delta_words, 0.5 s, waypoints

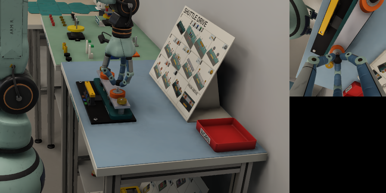R -42 533 1316, -1 100 1, 96 1 28, 15, tips 0 -15 146, 12 7 146, -15 9 146. Base. Camera 639, 3 40 91, 100 -8 0

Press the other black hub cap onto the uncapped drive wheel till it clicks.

R left 2 down 15 away 1 tipaway 1 close 15t500514493i481491489m519489488
